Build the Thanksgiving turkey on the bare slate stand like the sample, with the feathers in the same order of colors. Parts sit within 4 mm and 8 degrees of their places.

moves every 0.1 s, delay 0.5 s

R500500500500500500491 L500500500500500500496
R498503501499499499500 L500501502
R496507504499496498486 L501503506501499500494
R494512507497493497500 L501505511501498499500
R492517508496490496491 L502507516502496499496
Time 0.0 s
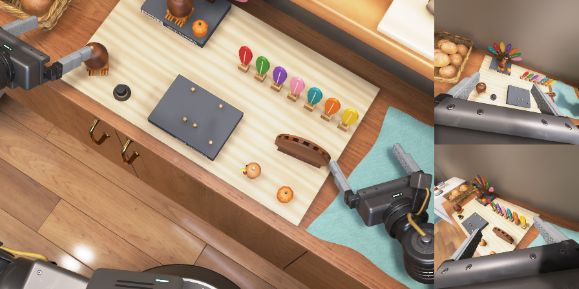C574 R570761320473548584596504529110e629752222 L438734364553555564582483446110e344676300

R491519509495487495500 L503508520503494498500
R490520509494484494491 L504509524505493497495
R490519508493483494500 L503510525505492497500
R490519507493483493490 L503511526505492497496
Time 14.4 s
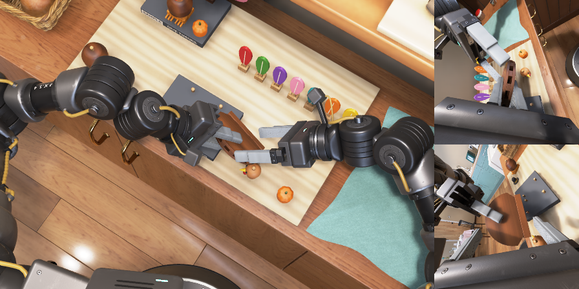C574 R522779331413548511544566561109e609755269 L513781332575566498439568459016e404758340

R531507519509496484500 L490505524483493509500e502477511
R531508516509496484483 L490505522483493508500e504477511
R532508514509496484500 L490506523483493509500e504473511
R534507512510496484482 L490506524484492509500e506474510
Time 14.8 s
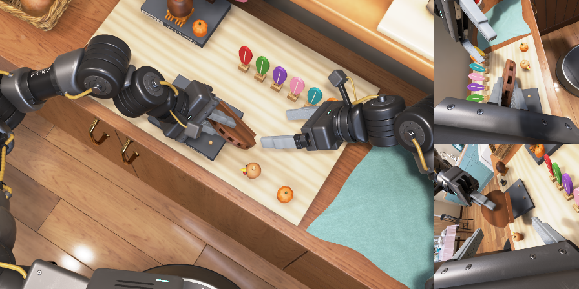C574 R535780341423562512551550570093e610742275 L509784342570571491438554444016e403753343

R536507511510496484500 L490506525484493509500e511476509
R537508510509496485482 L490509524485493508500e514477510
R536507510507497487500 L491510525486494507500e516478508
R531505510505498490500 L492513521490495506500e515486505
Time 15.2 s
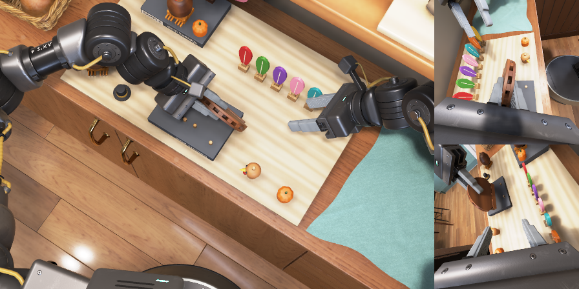C574 R548783348437576517555528578062e611732278 L505787352562576480439531427016e405743347

R523503508504498493500 L495515512494497504500e512496502
R514501505 L497513504497498502500
R506499502501500498500 L499506500
L500501500500500500500
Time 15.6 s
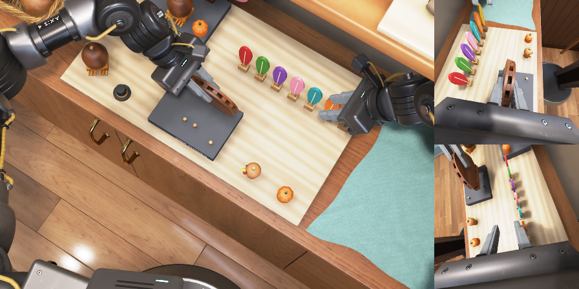C574 R563786352452584524555507583030e613727277 L501790362556577469444507417016e410733351

hold
hold
hold
L499500500
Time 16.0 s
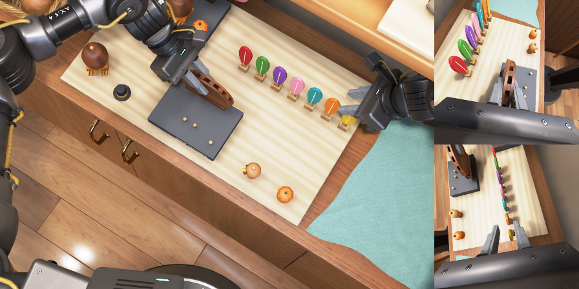C574 R570787355457586527553500585030e614725277 L500795365554577466447500415016e413733351

L499501500
L499503500
L500504500
L500505500
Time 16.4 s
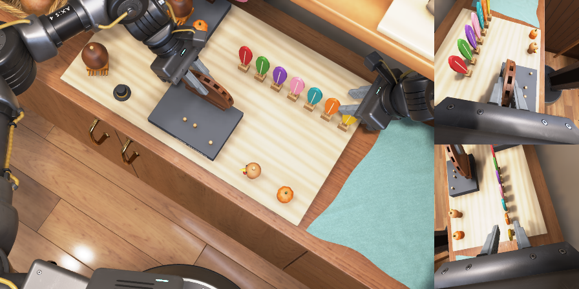C574 R569787355458587527554500584030e614725277 L500795365554577466447500415016e413733351

L500505499
L500505499
L500504500
L500504500
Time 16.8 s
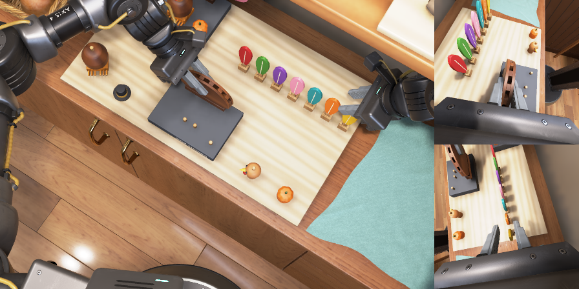C574 R569787355458587527554500584030e614725277 L499796365554577466447500415016e413733351

L500504500
hold
hold
hold
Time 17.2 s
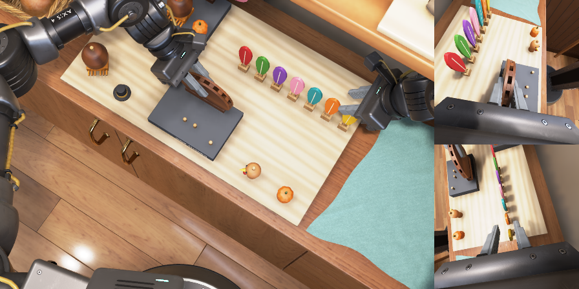C574 R569787355458587527554500584030e614725277 L499798365554577466447500415016e414734351

R497506502 L500500500500500500530
R493513505
R489522507
R488525508 L499499500
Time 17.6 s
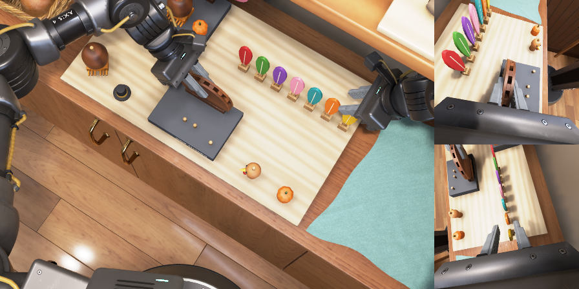C574 R569787355458587527554500584030e614725277 L499799365554577466447500415016e414735351

R490522507501500500500 L495494502500499500500
R492516505501500500470 L491489505500498500500
R496508502 L485487507500493500500
R498503500 L480488507500487500500
L477491507499482501500
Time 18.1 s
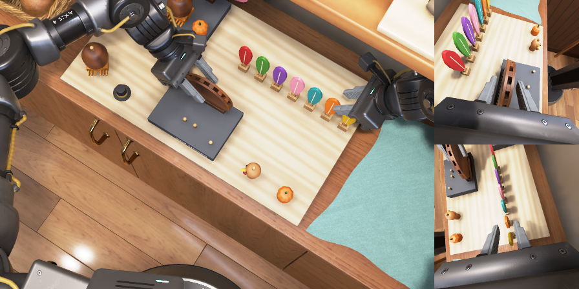C574 R566793357458587526553500584030e610729280 L500799365554577466447500415046e414735351

L476494506499480501503
L478496506499480501500
R500498500 L479497505500480501507
R500492500 L480497505500480501500
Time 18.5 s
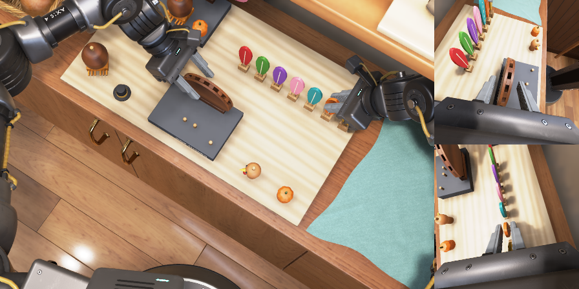C574 R564799359458586527554500584010e608732281 L496796367556577468450500413046e410733351

R499484500 L480499504500480501503
R494476499500500501500 L481499505499480500500
R487470499501500502500 L481499504499479500504
R472470500503500505500 L481499505500480501500
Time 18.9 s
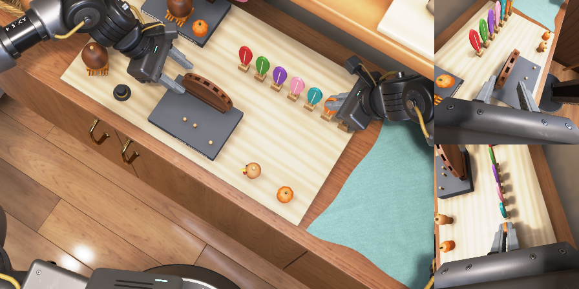C574 R563799359458586527554500584005e608732281 L486793370561577485478498402053e391736345

R459472499504499507500 L482500504500480501503
R451475499506499509500 L482499504500480501500
R450476500506500510500 L482500504499480501504
R448477500507500511500 L481500504499480501500
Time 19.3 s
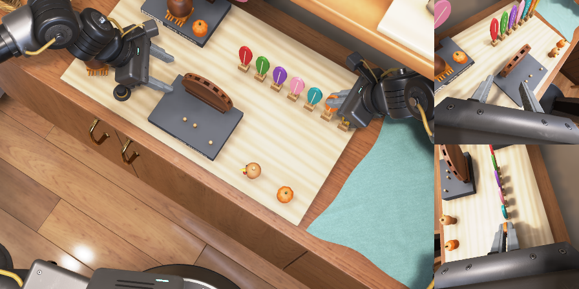C574 R562792358457586527554500584005e609728281 L478793372563578502507498400060e380738340

R447476500507500511500 L481501504500480501503
R448479499507500511500 L481501504500480501500
R449481499506500510500 L481500504500480501503
R453486500505500508500 L480500504499480501500
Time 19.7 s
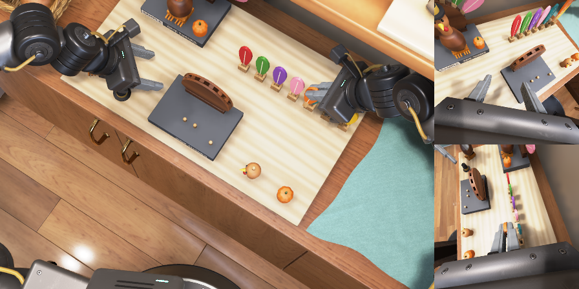C574 R546781358449580532553500585005e608730282 L470792373558579520535498406067e373738336

R461491501503500506500 L480501504499480501504
R473500502502500503500 L480501504500480502500
R485506502 L479501504500480502503
R495507501501500501500 L478502504500480501500
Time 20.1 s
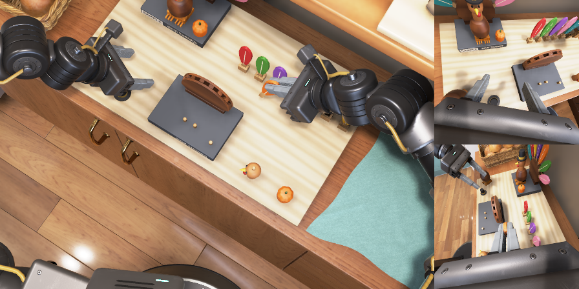C574 R524772358438568539553500585005e604735284 L463793375550580535560497420073e369738333

R499503500 L477503504499480501504
L476503504499479501500
L475504505500480501500e505493505
L476506505500482501500e503488506
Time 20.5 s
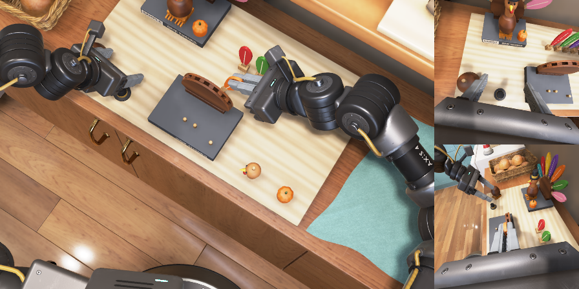C574 R510769359434562542554500584005e599738287 L454793377537581546580498440080e368737333

L478507506499484501500e503488506
L484508507499488501500e505492505
L490509506500492501500e505497503
L496506504500496501500e504499503
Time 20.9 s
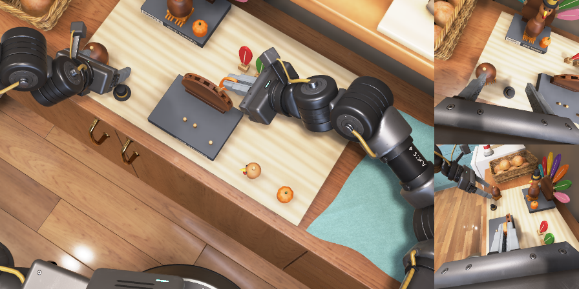C574 R509771359433561542553500585005e598740287 L445794378521581554594498465084e369735334

hold
hold
hold
R499501500
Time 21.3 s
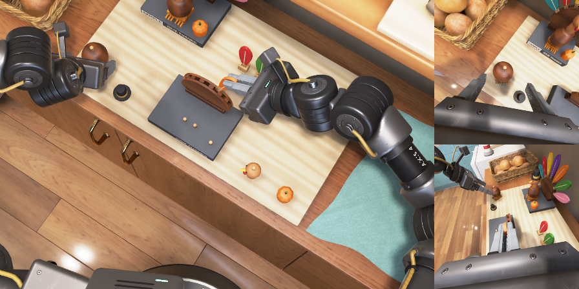C574 R509770359433561542553500585005e598739287 L437797381509582557599499485084e370732336

R499503501500500499500
R498504501
R499504501
R499505501
R499506501
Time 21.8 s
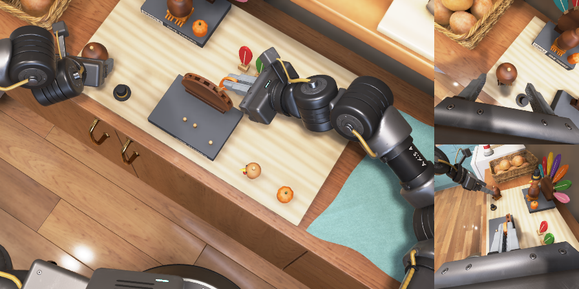C574 R509771359433561542553500585005e598740287 L436798382507582557599500487084e371732336

R498505501
R498505501
R499505501
R499505500
